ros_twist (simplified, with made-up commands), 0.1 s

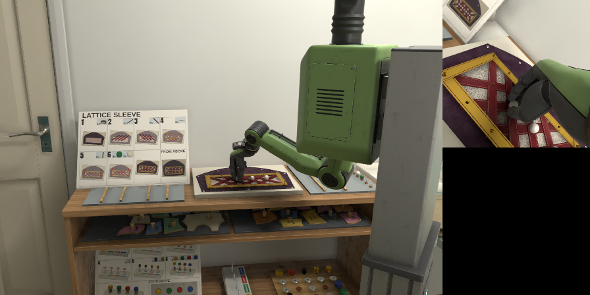R 513 -317 41, 3 -2 -100, 86 -51 4, 9, tips 15 34 124, 24 57 126, 6 59 125, -10 40 63. Base. Camera -218 864 548, 54 -79 -27, -83 -56 0

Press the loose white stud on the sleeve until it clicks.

twist: {linear: {x: 0.002, y: -0.004, z: 0.012}, angular: {x: 0.00, y: 0.00, z: 0.00}}
gripper: {position: 0.000}
thumb: {thumb_x: 0.000, thumb_y: 0.000, thumb_z: 0.000}
index: {index_x: 0.000, index_y: 0.000, index_z: 0.000}
middle: {middle_x: 0.000, middle_y: 0.000, middle_z: 0.000}
ring: {ring_x: 0.000, ring_y: 0.000, ring_z: 0.000}
cmd_vel: {linear: {x: 0.000, y: 0.000}, angular: {z: 0.00}}
